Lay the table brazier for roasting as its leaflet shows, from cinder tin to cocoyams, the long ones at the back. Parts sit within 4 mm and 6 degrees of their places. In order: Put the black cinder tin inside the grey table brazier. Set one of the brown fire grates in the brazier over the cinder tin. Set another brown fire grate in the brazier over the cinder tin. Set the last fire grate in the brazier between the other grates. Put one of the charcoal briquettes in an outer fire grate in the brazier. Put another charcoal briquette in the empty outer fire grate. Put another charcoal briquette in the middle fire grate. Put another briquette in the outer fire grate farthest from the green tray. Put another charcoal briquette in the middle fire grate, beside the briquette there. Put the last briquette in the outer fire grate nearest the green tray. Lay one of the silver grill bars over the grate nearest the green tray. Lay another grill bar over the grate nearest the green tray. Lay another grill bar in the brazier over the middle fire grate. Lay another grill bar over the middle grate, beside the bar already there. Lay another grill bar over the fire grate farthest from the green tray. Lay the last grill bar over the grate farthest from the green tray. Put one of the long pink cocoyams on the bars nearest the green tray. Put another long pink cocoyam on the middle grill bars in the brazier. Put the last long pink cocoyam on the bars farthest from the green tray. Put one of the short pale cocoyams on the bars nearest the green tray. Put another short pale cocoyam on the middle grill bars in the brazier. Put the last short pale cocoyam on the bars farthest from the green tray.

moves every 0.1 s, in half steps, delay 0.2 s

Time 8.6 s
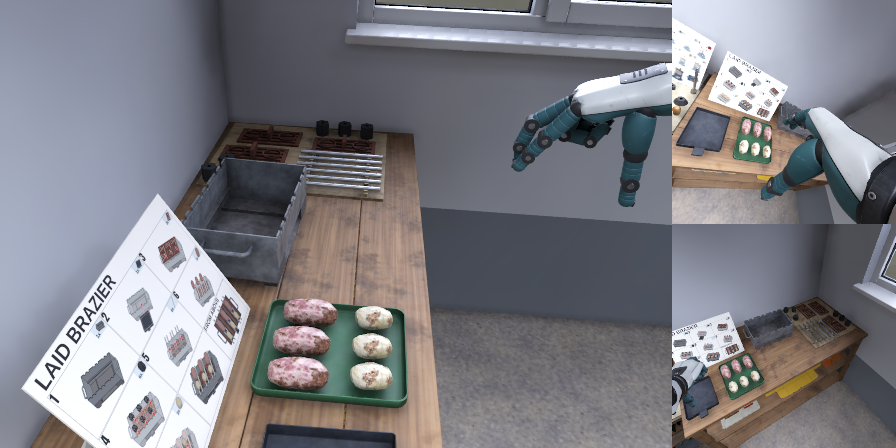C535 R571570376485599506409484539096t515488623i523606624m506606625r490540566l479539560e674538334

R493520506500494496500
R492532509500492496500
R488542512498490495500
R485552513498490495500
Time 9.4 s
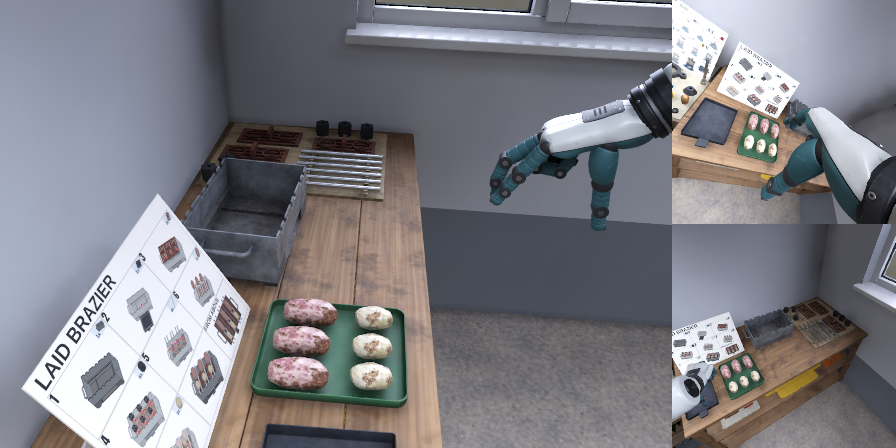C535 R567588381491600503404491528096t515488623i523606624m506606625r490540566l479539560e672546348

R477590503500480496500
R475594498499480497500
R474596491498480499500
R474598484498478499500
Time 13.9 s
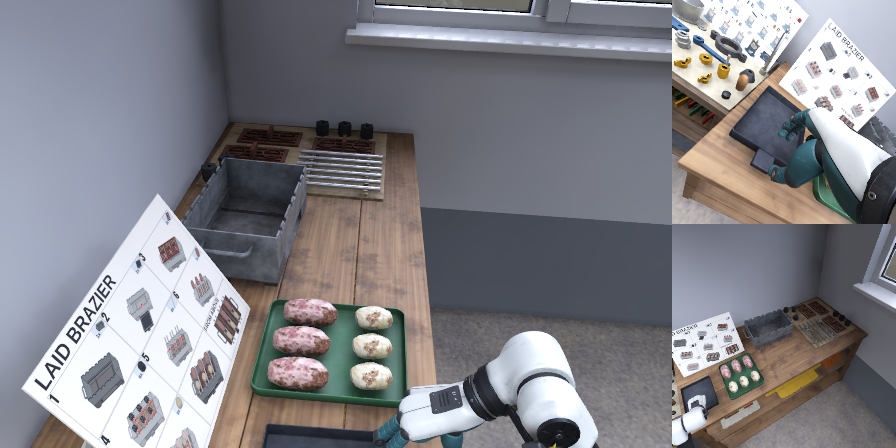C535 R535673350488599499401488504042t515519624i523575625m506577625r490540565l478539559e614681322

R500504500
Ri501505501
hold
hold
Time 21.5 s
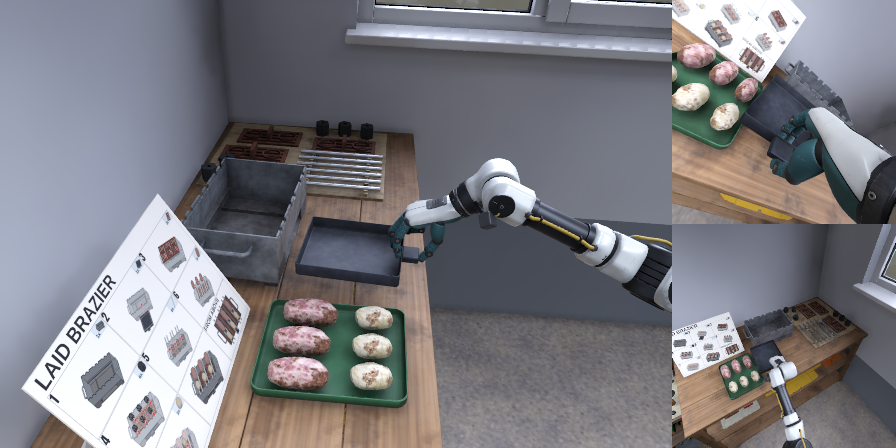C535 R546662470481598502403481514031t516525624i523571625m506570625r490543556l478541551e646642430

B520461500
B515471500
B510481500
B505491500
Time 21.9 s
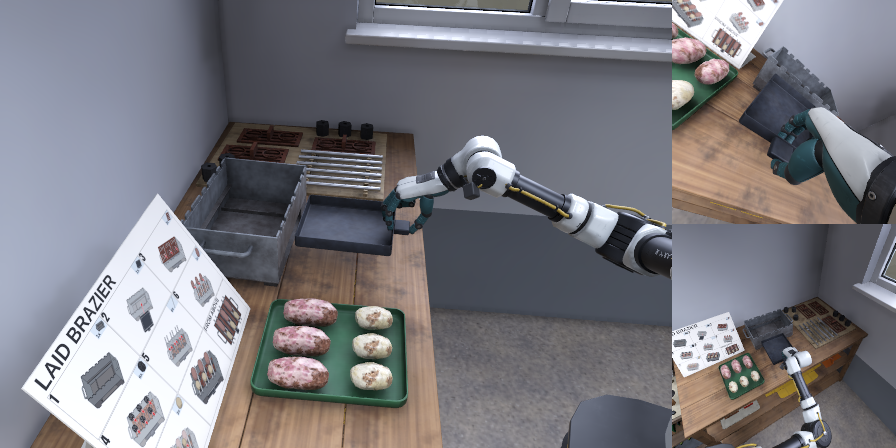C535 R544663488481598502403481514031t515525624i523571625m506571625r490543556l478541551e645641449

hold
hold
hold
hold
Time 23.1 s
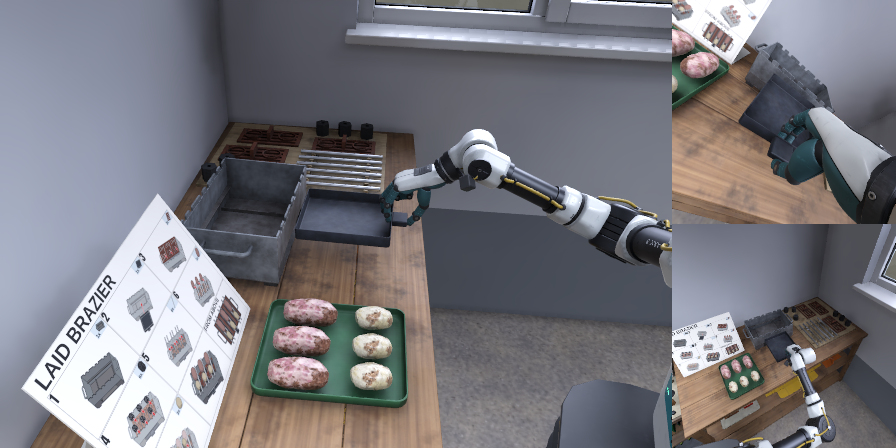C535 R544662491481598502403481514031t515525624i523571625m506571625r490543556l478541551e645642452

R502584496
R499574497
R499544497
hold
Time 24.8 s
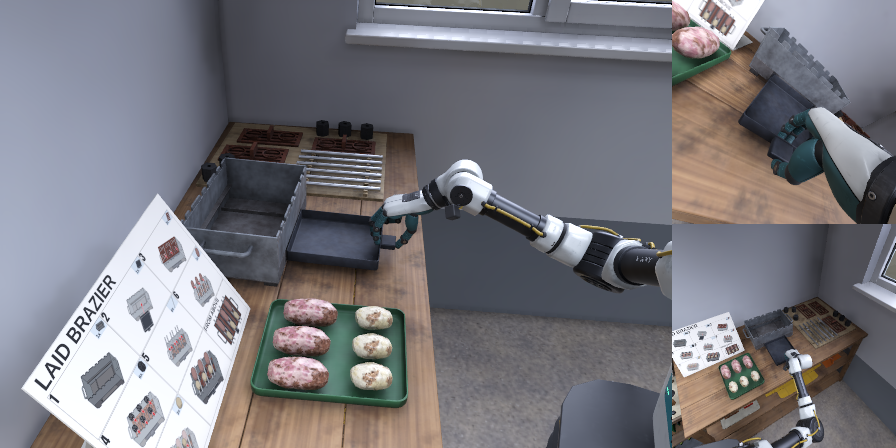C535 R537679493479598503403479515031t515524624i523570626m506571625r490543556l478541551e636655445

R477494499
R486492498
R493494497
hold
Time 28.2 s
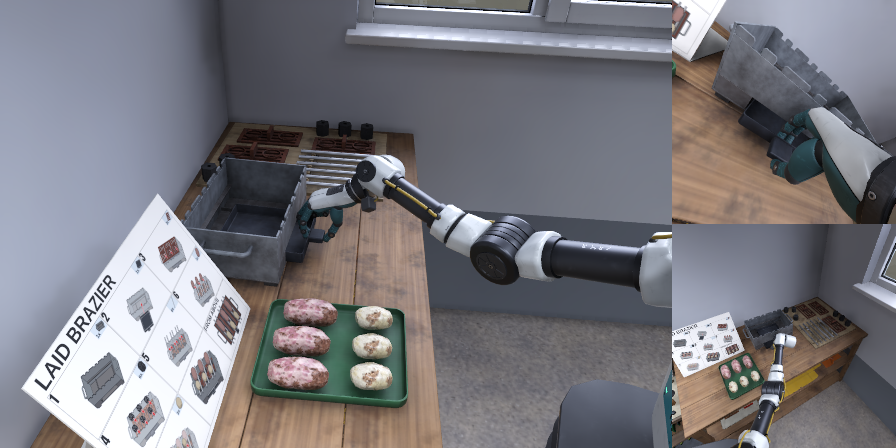C535 R498680498479598503403479514031t516524624i524570626m507570625r490543556l478541551e583640435

R502494496t500499500i500501500m500501500
Rt500497500i500503500m500503500
Rt500495500i500504500m500504500
hold
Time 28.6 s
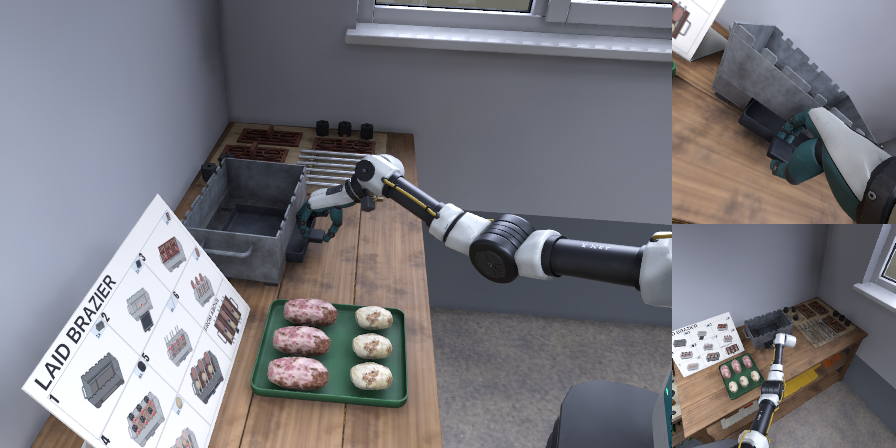C535 R498679498480598502403480514036t516522624i524572626m507572625r490543556l478541551e583640435

Ri500503500r500499502l500499502
Ri500501500r500498504l500499503
R503492497r500499503
R507476494r500499506l501499506
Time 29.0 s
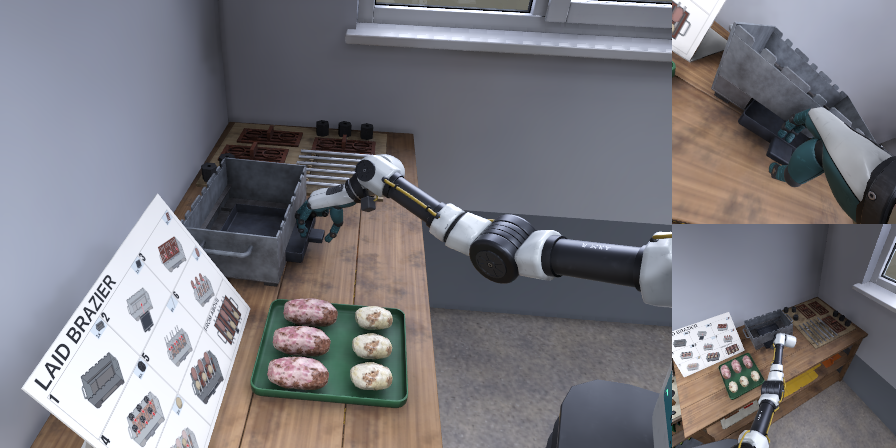C535 R498680498479598502403479514042t516518624i524576626m507575625r490542558l478541553e583640435

R513460495501500503500t499500500
R533464490502500510500r500500504l501499504
R552482486504500517500r500500502
R566500483503500519500r500500502l500500501
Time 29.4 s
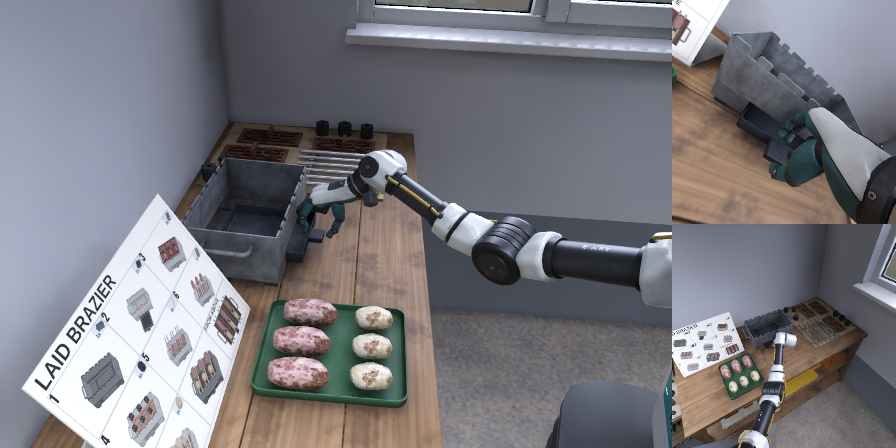C535 R500674498477597503404477514043t515518624i524576626m507575625r490541564l479539558e587643435

R564514482502500520500
R555530483501500518500r500499501
R523536488502498512500
R488528497
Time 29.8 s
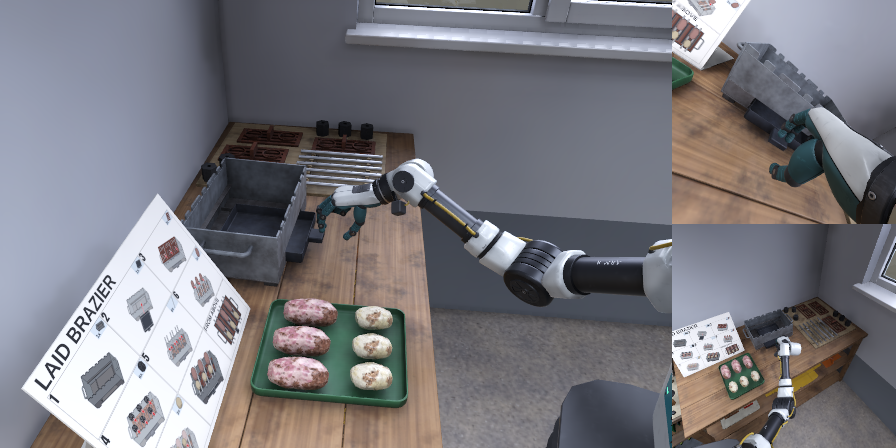C535 R512678495464593505408464514043t515518624i524576626m507575625r490540566l478539559e607657437

R460514502
R453506503
R457500503
R469498502
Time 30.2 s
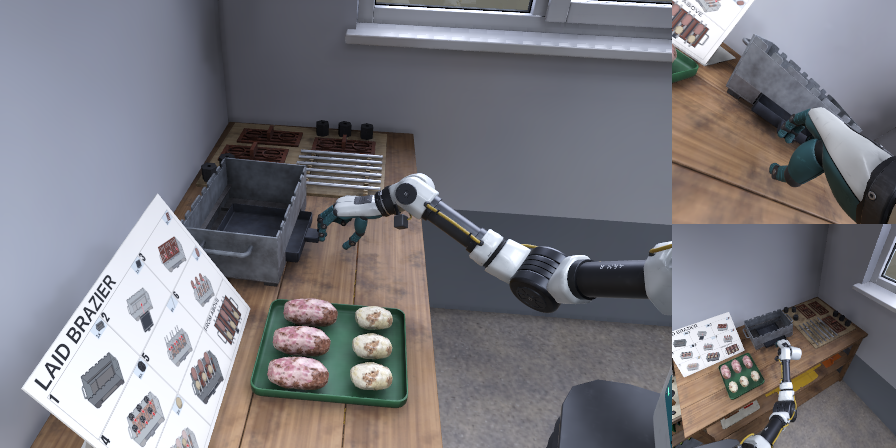C535 R506681495463593505408462513042t515518624i524576626m506574625r490540566l478539559e602657435

R483496499
Rm500502501
R499496497
hold
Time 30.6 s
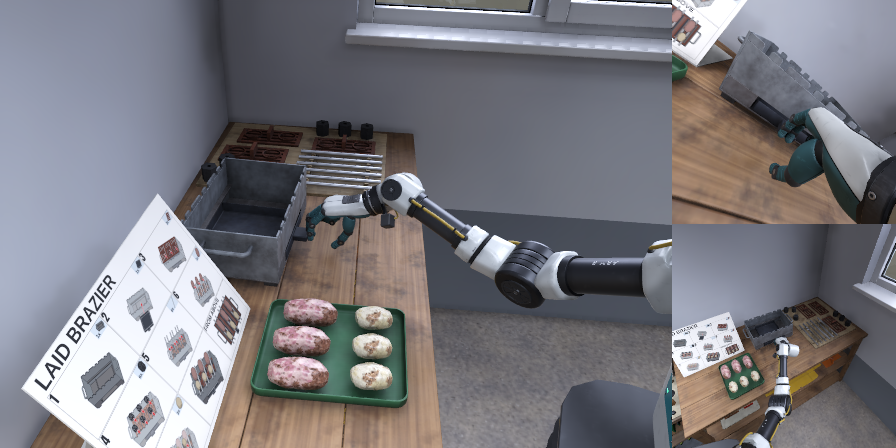C535 R502681496463593505408463513042t515518624i524576626m506574625r490540566l478539559e597654435

Rm500502500
hold
hold
R522490494t500505500i500494500m500495500
R544482493500502500500
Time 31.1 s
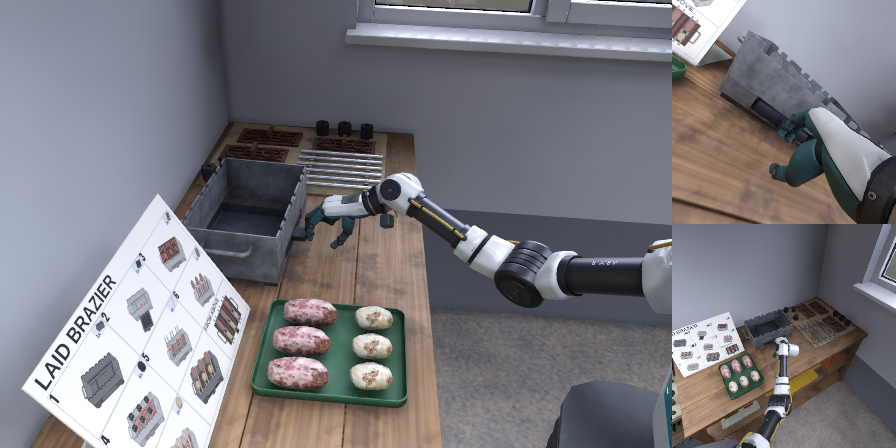C535 R502682496463593505408463513042t515518624i524576626m506576625r490540566l478539559e597654435

R558468501501504498500t500505500i500494500m500495500
R562454514502506496500t500504500i500495500m500494500
R567450536503508488500t500504500i500496500
R578454551506510481500t500504500
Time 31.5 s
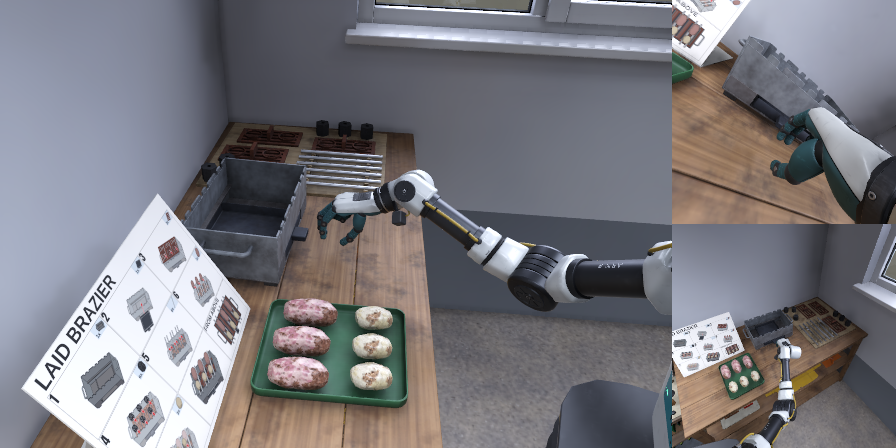C535 R511677497464593507408464515030t515524624i524568626m506570626r490540566l478539559e607657437

R576462557508512477500t500505499i499496499m500497499
R566468548508512477500t500502500i500499500m500499500
R542480529
R518488510
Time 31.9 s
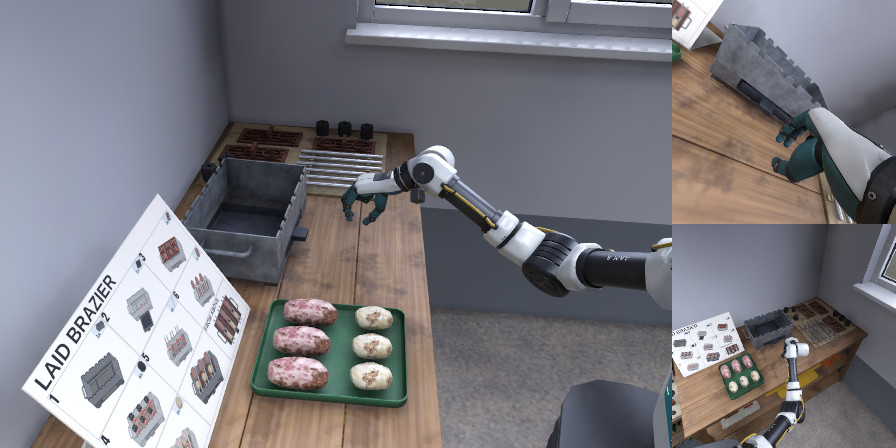C535 R525670507477597513405475521021t515529624i523564625m506565625r490540566l478539559e613653443

Ri500501500
hold
hold
B500498500
R501496498 B501494502
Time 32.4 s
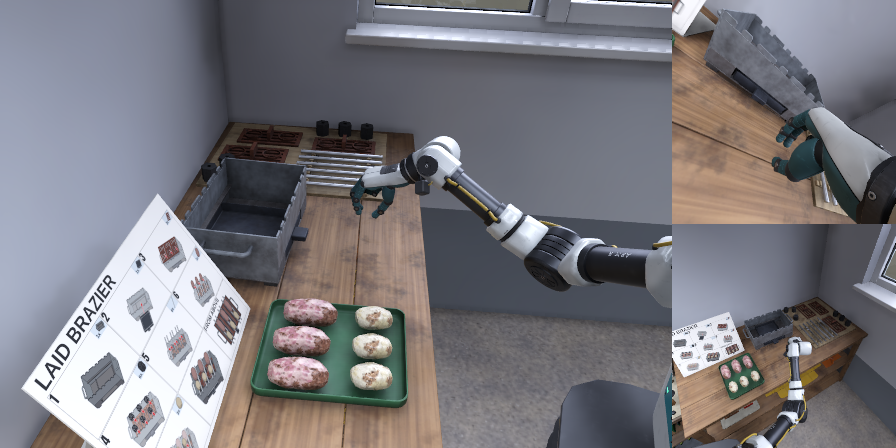C535 R527669509480597513405477522023t515528624i524566625m506566625r490540566l478539559e613652444

B503487504
B504480507
B506472508
B507466510
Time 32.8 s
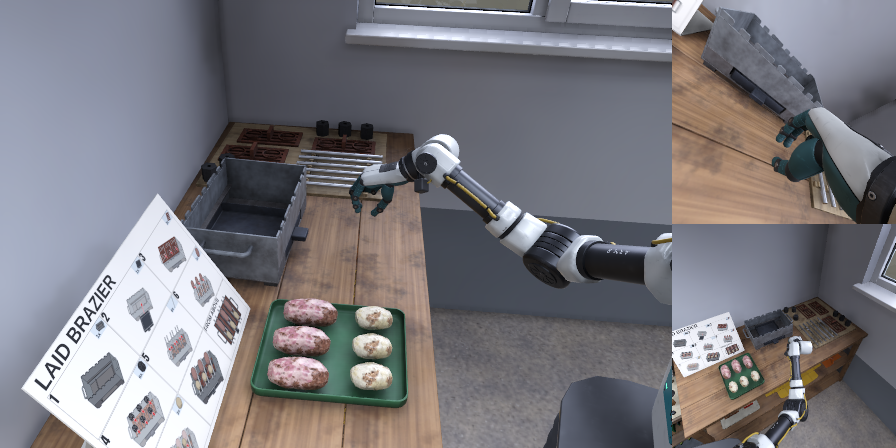C535 R526669512480597513405477521023t515528624i524566625m506566625r490540566l478539559e613651449

B509459512
B509454514
B511449516
B512446517
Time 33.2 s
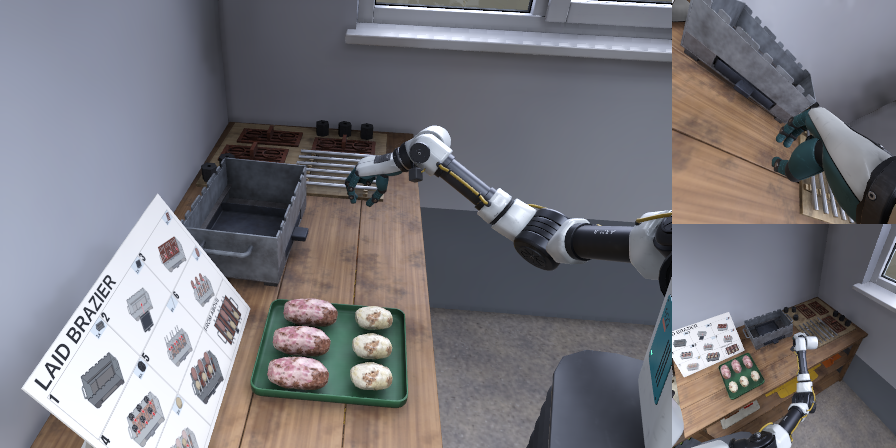C535 R524669525479597513404477517023t515528624i524566625m506566625r490540566l478539559e612651464

B513442518
B513439519
B513437520
B514434520
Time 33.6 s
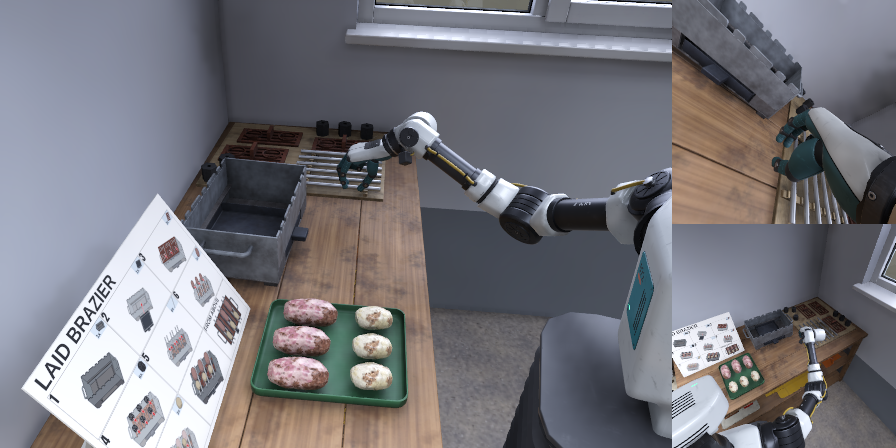C535 R518670543479597511403477512023t515528624i524566625m506566625r490540566l478539559e610652487

B514435520
B515434520
B514437520
B513438519
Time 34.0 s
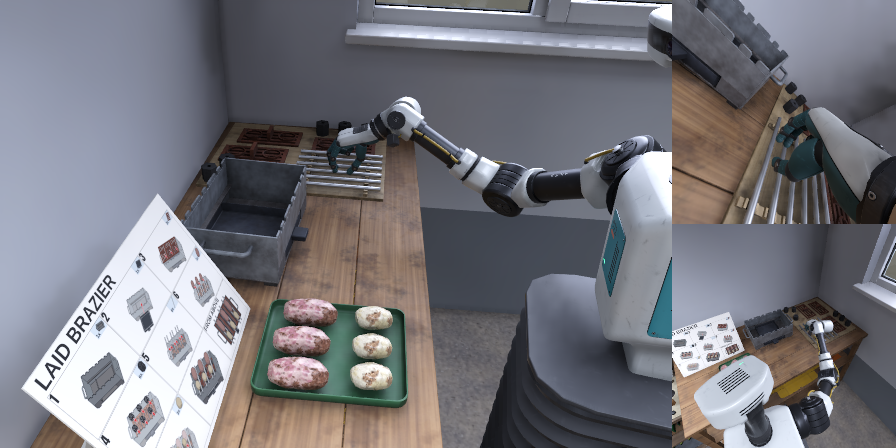C535 R510669567478597510403477506023t515528624i524566625m506566625r490540566l478539559e606652513

B512441518
B512444517
B511448516
B510453514
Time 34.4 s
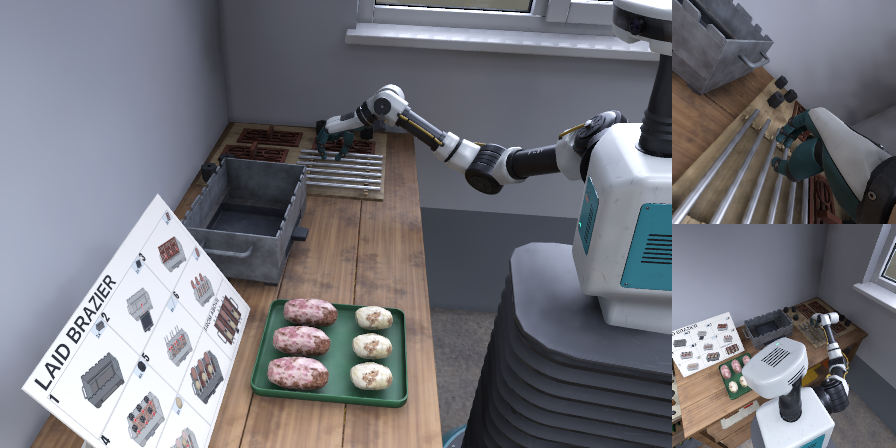C535 R504669583478597509403477502023t515528624i524566625m506566625r490540566l478539559e601652537

B509458513
B508464511
B506470509
B504478507
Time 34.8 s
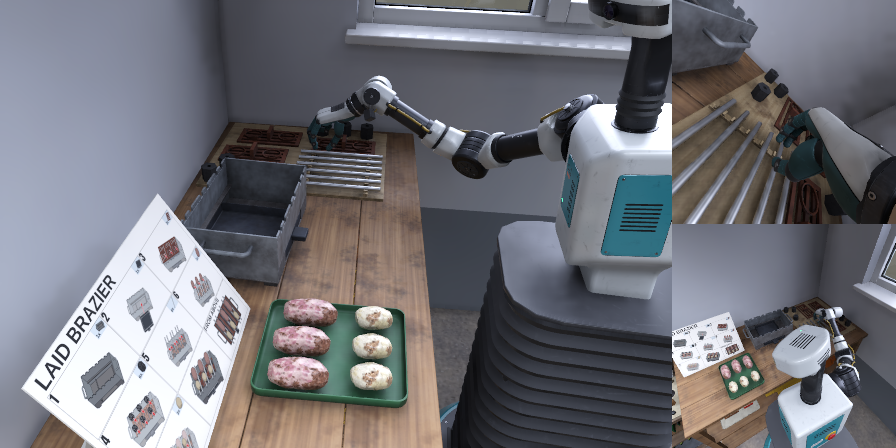C535 R498669596477597508403477498023t515528624i524566625m506566625r490540566l478539559e597652554

B503484505
B502491503
hold
hold
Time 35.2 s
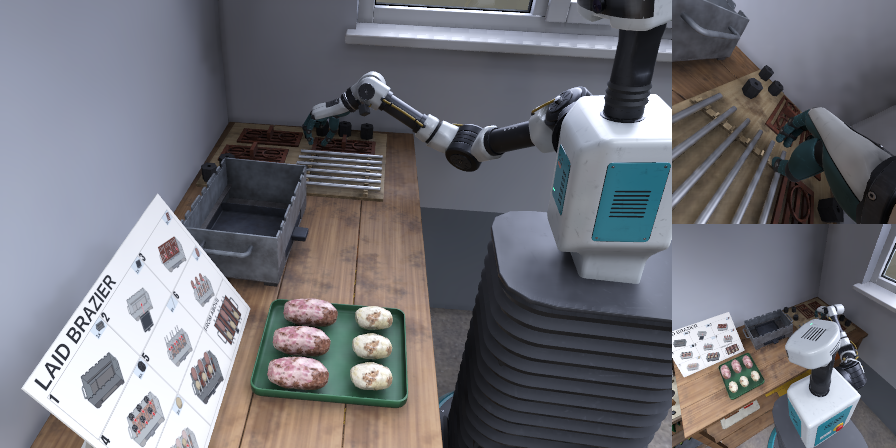C535 R495669601477597508403477496023t515528624i524566625m506566625r490540566l478539559e595652561

hold
hold
hold
hold
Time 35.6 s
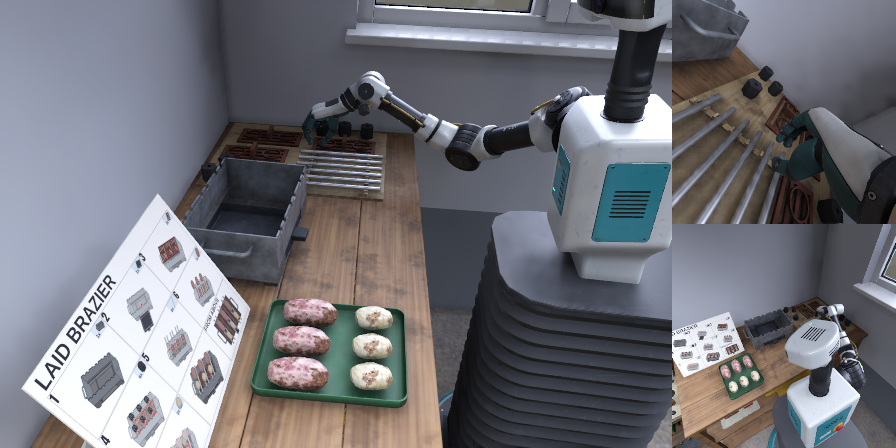C535 R495669601477597508403477496023t515528624i524566625m506566625r490540566l478539559e595652560

hold
hold
R517496516504504495500
R533496538507506488500
R552494566513510480500
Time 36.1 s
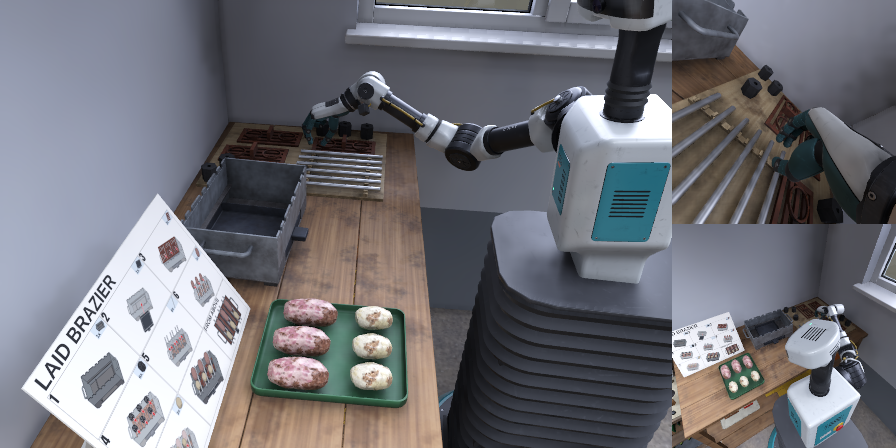C535 R495669601477597508403477496023t515528624i524566625m506566625r490540566l478539559e595651561

R563494580517512475500
R571498588517514475500
R568502584514516478500
R554512567511514485500
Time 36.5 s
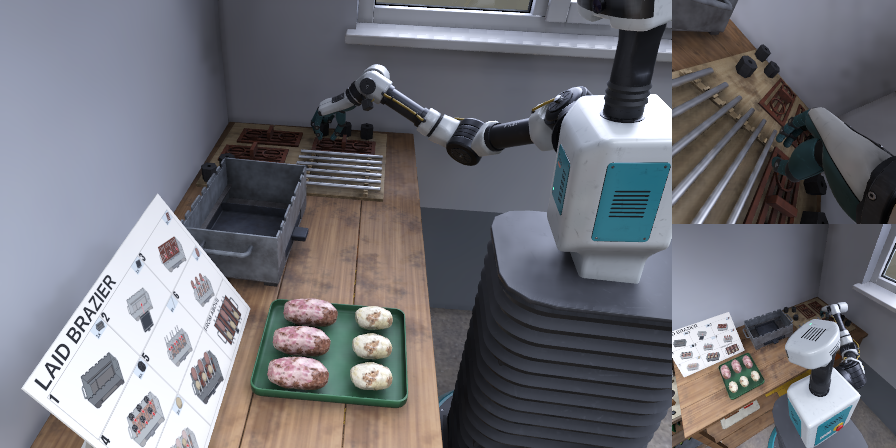C535 R505670614491598517400491502023t515528624i524566625m506566625r490540566l478539559e597647565

R539520545507510490500
R520516520
R510504507503502499500
hold
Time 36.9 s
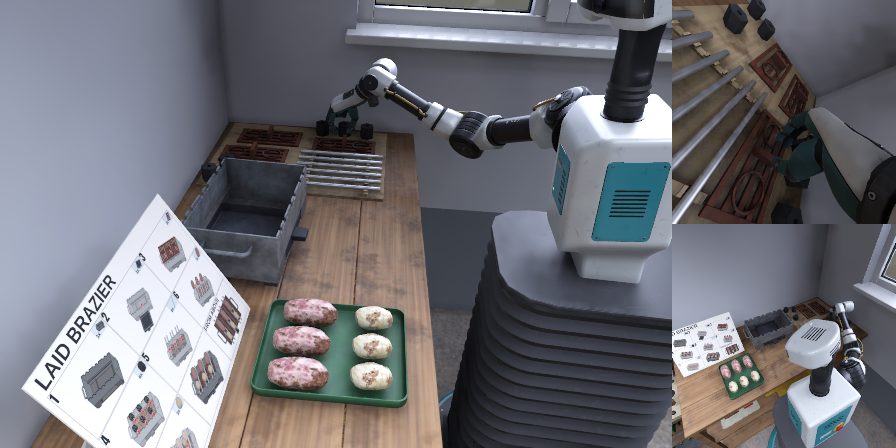C535 R515673627502597523400500509023t515528624i524566625m506566625r490540566l478539559e598646567

hold
hold
hold
R501514498
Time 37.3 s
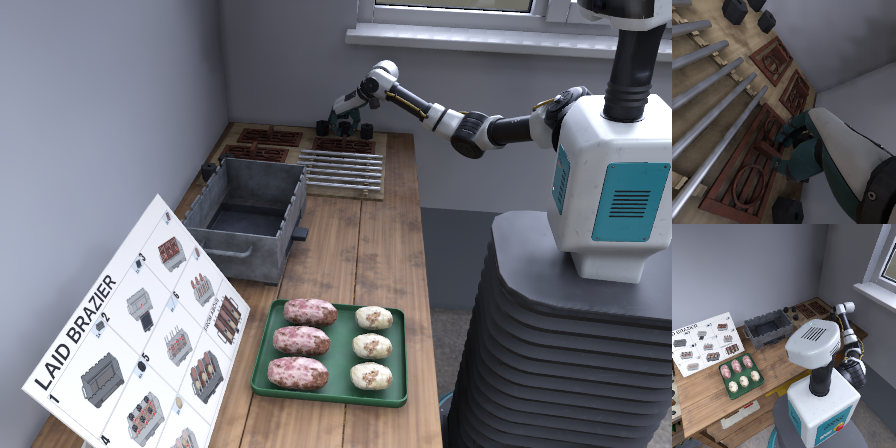C535 R516673627502597524400500510023t515528624i524566625m506566625r490540566l478539559e599646567

R502530496
R502538496
R502530496
R502516496
hold
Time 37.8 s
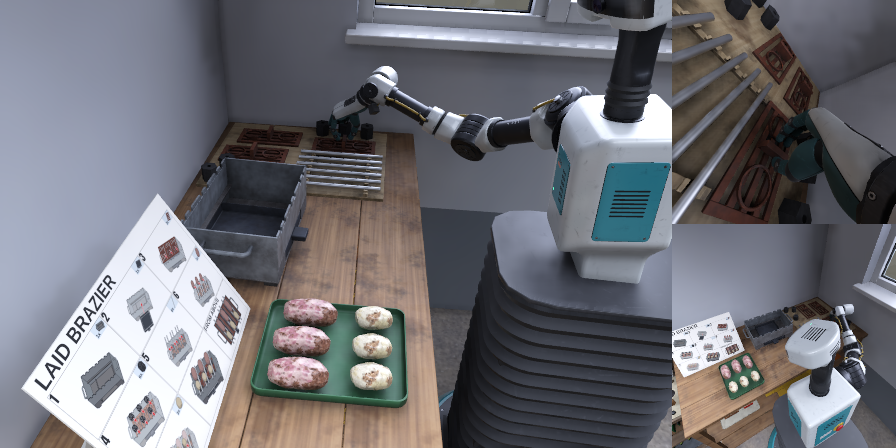C535 R516679627502597524400500510023t515528624i524566625m506566625r490540566l478539559e599648566

hold
hold
Rt500505500i500495500m500495500
hold
Rt500505500i500494500m500494500
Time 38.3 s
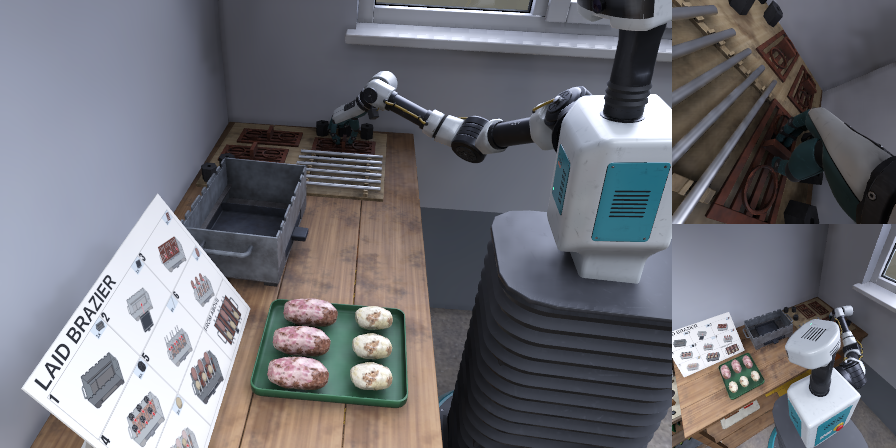C535 R516681627502597524400500510021t515529624i524565626m506564626r490540566l478539559e599648565

Rt500504500i500494500m500494500
Rt500504500i500494500m500494500
Rt500502500m500499500
Rt500506498i499497499m500497498
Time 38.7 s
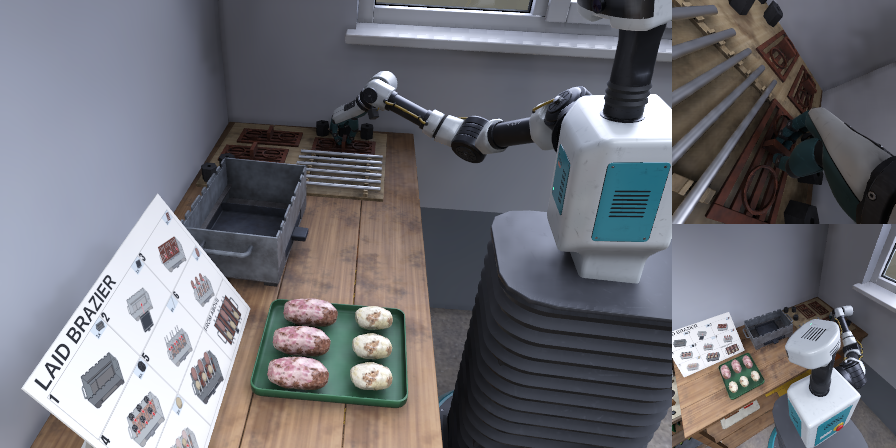C535 R515681627502597524400500510010t515534625i524558626m507558626r490540566l478539559e599648565

Rt501511496i499496498m499495497r500500497l501500498
Rt502515494i498494497m499493496
Rr500500497l501501497
R503488499t501515495i499493497m500493497r500500497
R503474499l501500498
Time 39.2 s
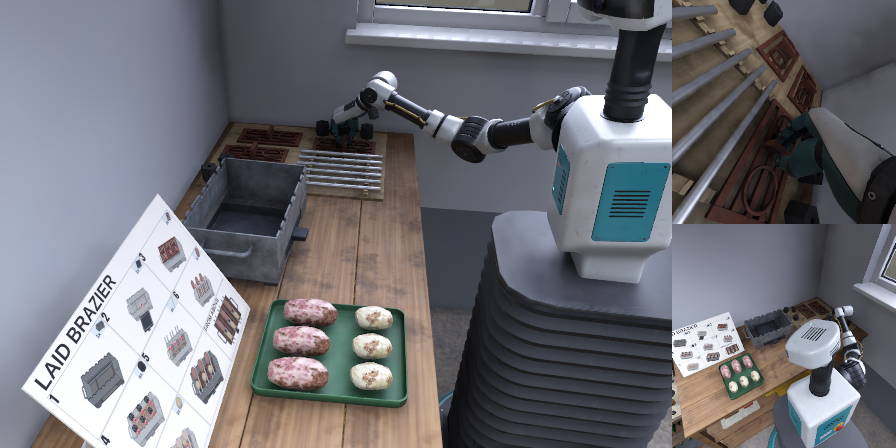C535 R516681627502597524400500510007t515535624i523557625m506557625r490540563l479539558e599648565

R497456488t501514496r500500497l500500498
R484436467
R472428440502502501500r500501497l500500498
R458424416
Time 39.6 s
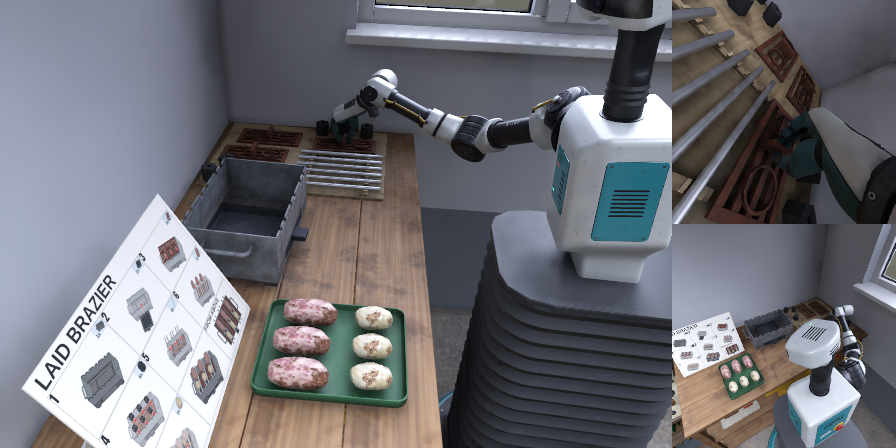C535 R515677626502597524400500510007t515535624i524557625m507558626r490540560l479540555e599648566

R450430404m499492496r500501498l500501498
R446432398500502500500
R446438398
R449438397r500501499l500501498
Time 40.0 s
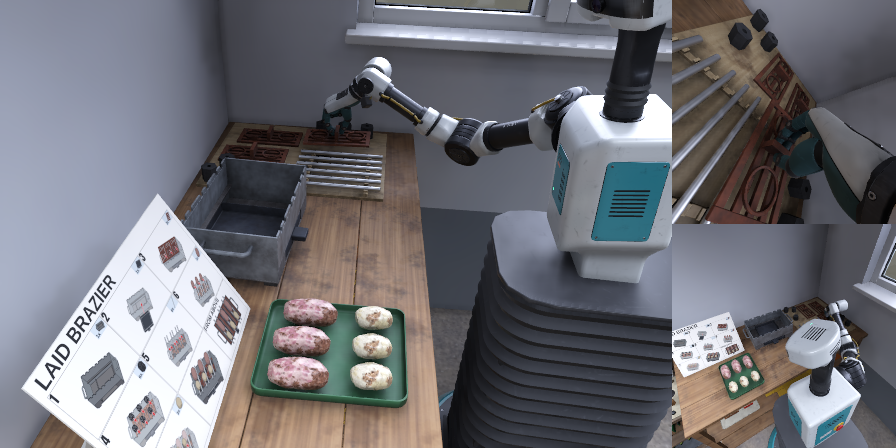C535 R507665611502597525401500511007t515535624i524557625m507558626r490541558l478541553e590650559

R447436396500502500500
R447436396
R447440396500502500500r499501499
R446446394
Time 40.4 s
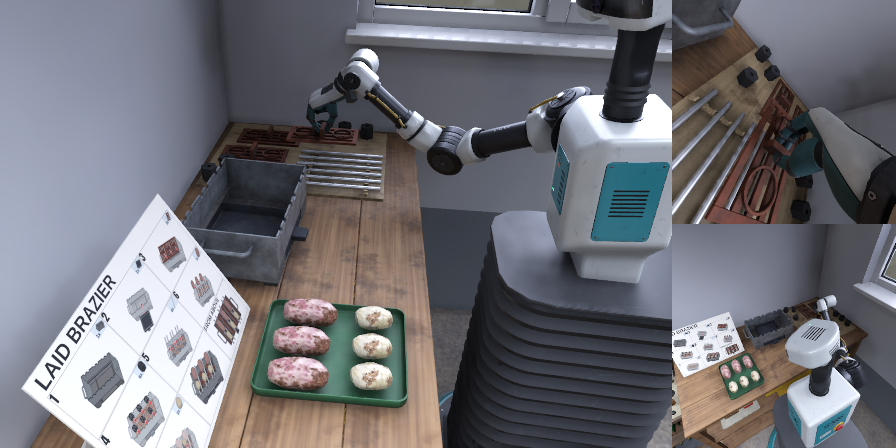C535 R496654593503597524401500512007t515535624i524557625m506557625r490542557l478542551e576649546

R447454392500502500500
R446462389500502500500
R446472387
R445480385
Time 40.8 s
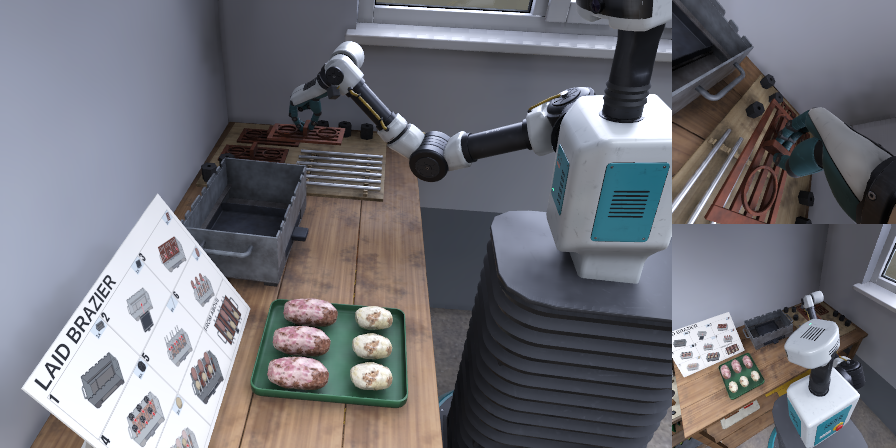C535 R485646573503597524401500513007t515535624i524557625m506557625r490542556l478542550e563645529

R444484384
R444488384
R445492387
R445498385
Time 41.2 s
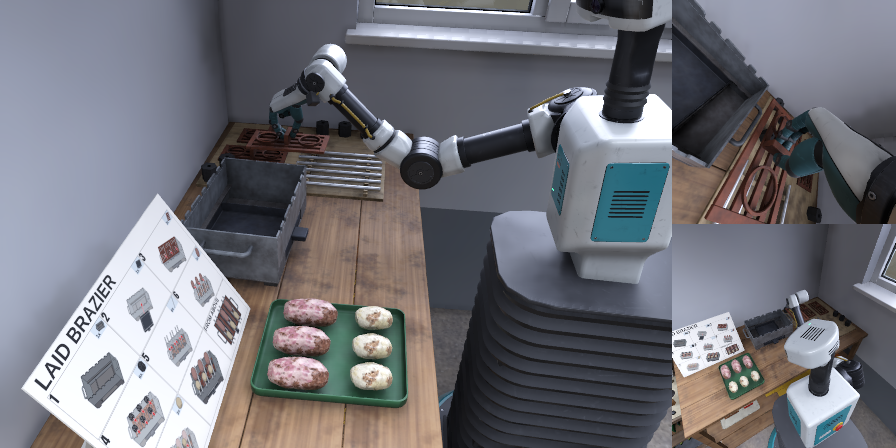C535 R474643552504597524401500514007t515535624i524557625m506557625r489542556l478542550e556640513

R453504397
R463508419
R478508449
R491502476
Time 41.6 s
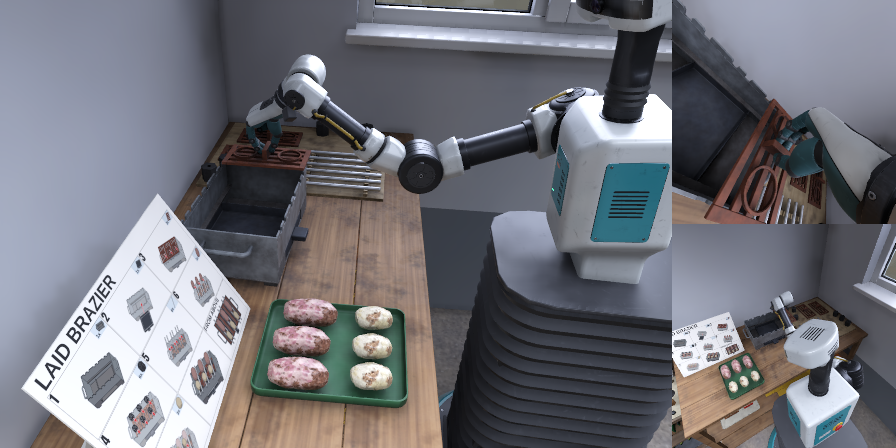C535 R464644531504597524401500514007t515535624i524557625m506557625r489542556l478542550e553635500

hold
hold
hold
R502492496500502500500
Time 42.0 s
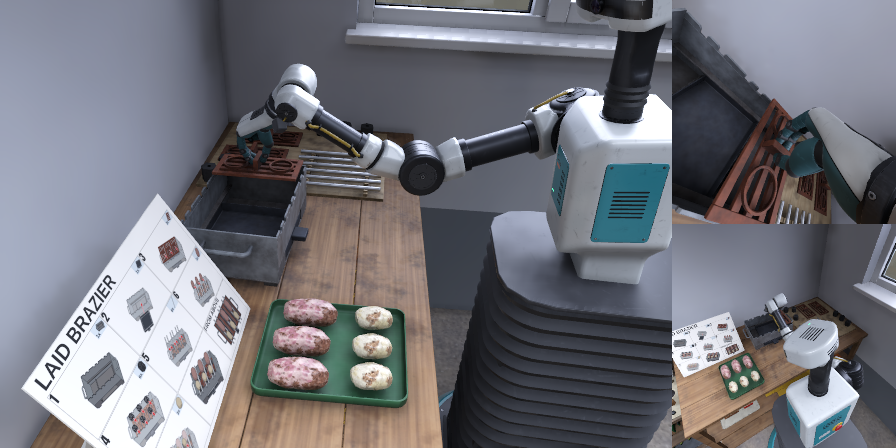C535 R462646527503597524401500514007t515535624i524557625m506557625r489542556l478542550e553634498

hold
hold
R502498494504500502500
R502506494506500502500
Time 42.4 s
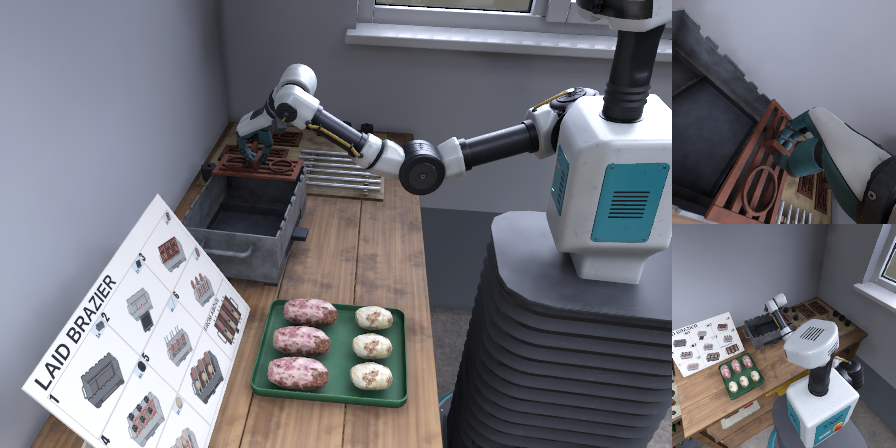C535 R462646527504597524401500515007t515535624i524557625m506557625r489542556l478542550e553634498

R501518492
R502528494
R502544496
R503558499
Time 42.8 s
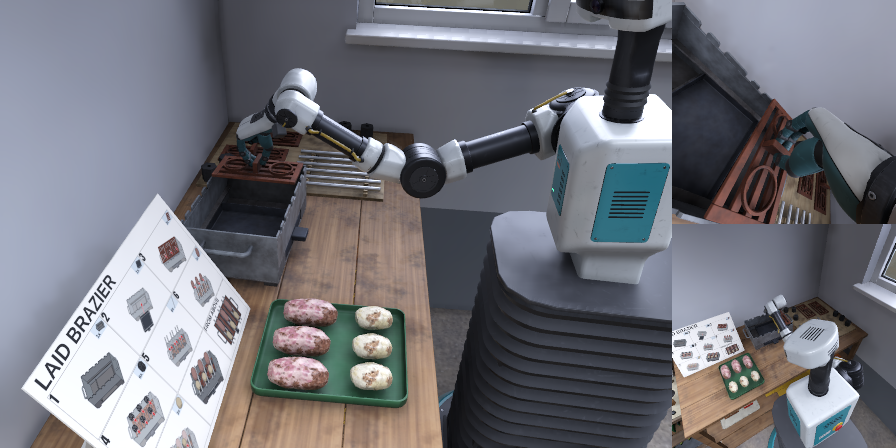C535 R461649526503597526401499515007t515535624i524557625m506557625r489542556l478542550e554637497

R504566502
R505564504
R504548506
R503526508
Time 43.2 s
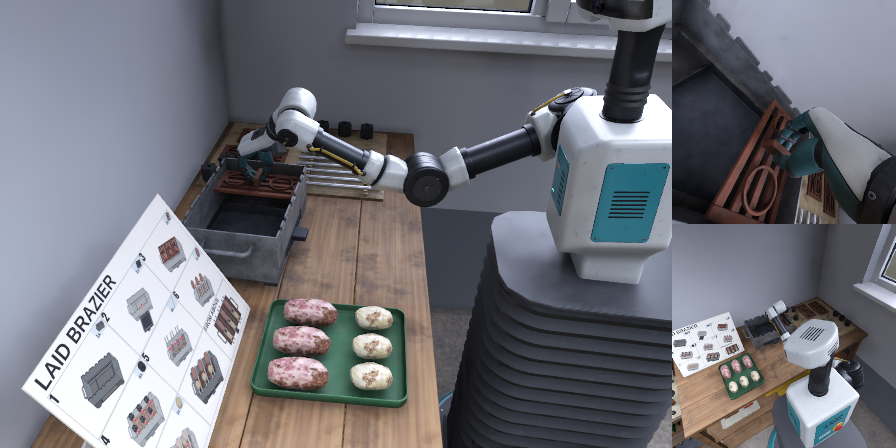C535 R461661527503596526401499515007t515535624i524557625m506557625r489542556l478542550e557643497

R504508506
hold
R503494499
hold
